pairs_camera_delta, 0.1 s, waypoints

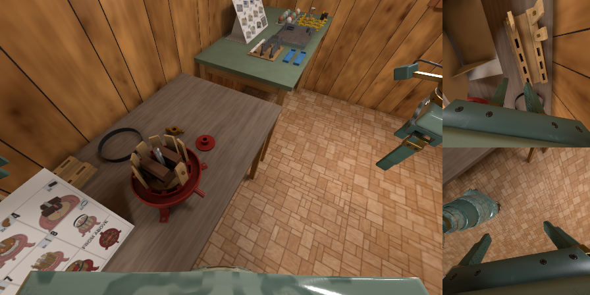R 376 0 386, -1 60 80, 72 -55 42, 110. L -551 50 444, -1 60 80, -61 -64 47, 34. Base. Camera 630, 0 -61 -80

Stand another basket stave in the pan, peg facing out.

R: position x=+0 y=+0 z=+0 rotation rx=+0.0 ry=-0.1 rz=-0.2 | L: position x=-46 y=+51 z=-10 rotation rx=+0.0 ry=-8.3 rz=-11.1 | base forward=+0 left=+0 turn_left=+0.0
